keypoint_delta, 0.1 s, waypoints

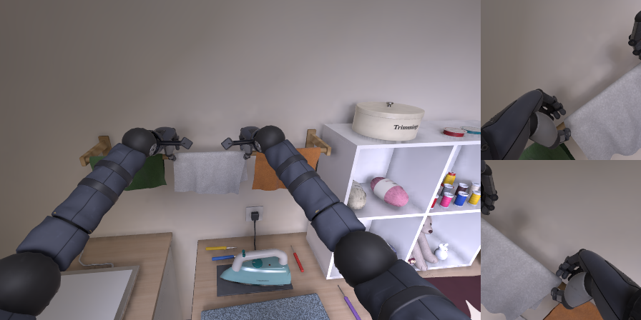R 15 300 712, -12 84 53, -18 -54 82, 24, tips 15 27 124, 20 64 124, 4 67 125, -13 68 122, -27 70 109. L -216 293 688, 1 83 55, 0 55 -83, 26, tips 15 -26 125, 21 -67 126, 4 -67 126, -13 -68 122, -28 -70 109. Base. Head -6 25. Camera 1586, 0 42 91, 100 0 0

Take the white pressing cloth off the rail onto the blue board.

R498501492498496510497486514t500499500i500503501m500500500r500501500l500501500 L504497498502502499502496506t500501500i500499500m500500500r500499500l500500500 B500500500 E500501
